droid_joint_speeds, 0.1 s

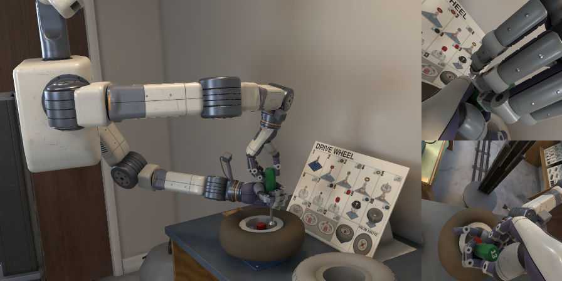R joints 90 16 -101 64 110 -89 -119, 595 -89 1107, 33 -9 -94, -91 23 -34, 26, tips 15 27 124, 22 68 125, 3 67 125, -12 61 122, -28 64 109. L joints 26 4 -48 73 -47 -4 161, 611 -146 1053, 23 -97 -3, -97 -23 6, 10, tips 15 -7 124, 19 -31 83, 6 -33 82, -9 -30 79, -18 -32 71. Torso joints 880. Base. Camera 86 -1429 1562, 24 94 -24, 96 -26 -6

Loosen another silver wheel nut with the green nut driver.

[0.05, -0.07, -0.09, 0.13, -0.37, -0.31, -1.85, 0.89, -0.001, 0.012, -0.010, 0.002, -0.011, -0.005, 0.000, 0.000, 0.000, 0.000, 0.000, 0.000, 0.000, 0.000, 0.000, 0.00, 0.00, 0.01, 0.00, 0.00, 0.01, 0.00, 0.90, 0.000, 0.000, 0.000, 0.000, 0.000, 0.000, 0.000, 0.000, 0.000, 0.000, 0.000, 0.000, 0.000, 0.000, 0.000, 0.000, 0.000, 0.000, 0.00]
